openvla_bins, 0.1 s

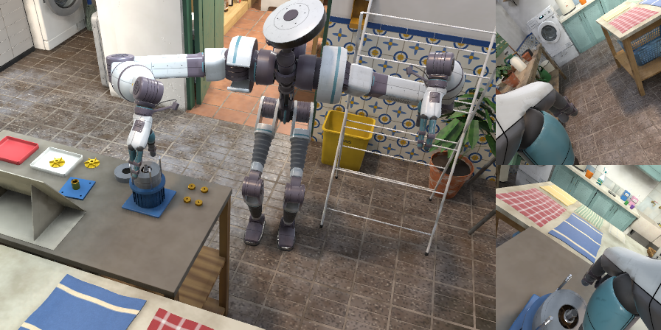R -360 -6 1698, -4 78 63, -32 58 -75, 77, tips 21 -8 153, 21 124 154, 8 54 93. L 624 -113 1766, -4 78 63, 17 -61 77, 119, tips 21 14 152, 30 -130 154, 6 -130 154. Base. Camera 1253, 4 -78 -63

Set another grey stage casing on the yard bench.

128 132 132 128 128 128 164 128 128 128 128 128 128 128 128 128 128 128 128 128 128 128 255 128 128 128 128 128 128 128 128 128 128 128 128
